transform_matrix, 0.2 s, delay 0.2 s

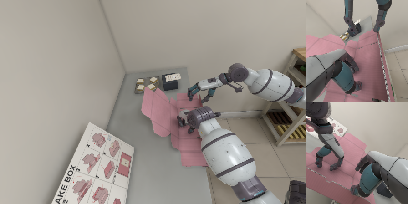R 689 -225 910, 37 17 -91, 84 35 41, 56, tips 21 21 153, 30 97 155, 6 97 154. L 702 -68 823, 5 5 -100, -80 60 0, 38, tips 19 -29 152, 29 -85 153, 6 -88 154. Base. Camera 532 406 1549, 44 -57 -69, -87 -47 -17
right matrix: -0.393 0.842 0.370 0.689 0.920 0.355 0.169 -0.225 0.011 0.406 -0.914 0.910; gripper: 0.056; thumb: 0.021 0.021 0.153; index: 0.030 0.097 0.155; middle: 0.006 0.097 0.154
left matrix: -0.601 -0.798 0.046 0.702 -0.796 0.603 0.053 -0.068 -0.070 -0.005 -0.998 0.823; gripper: 0.038; thumb: 0.019 -0.029 0.152; index: 0.029 -0.085 0.153; middle: 0.006 -0.088 0.154
base: 0.000 0.000 0.000

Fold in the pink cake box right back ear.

right matrix: -0.394 0.893 0.217 0.746 0.918 0.372 0.135 -0.294 0.039 0.252 -0.967 0.922; gripper: 0.049; thumb: 0.022 0.024 0.153; index: 0.030 0.094 0.155; middle: 0.006 0.095 0.154
left matrix: -0.602 -0.797 0.054 0.702 -0.795 0.604 0.048 -0.066 -0.071 -0.014 -0.997 0.805; gripper: 0.022; thumb: 0.022 -0.035 0.152; index: 0.030 -0.084 0.154; middle: 0.006 -0.086 0.154
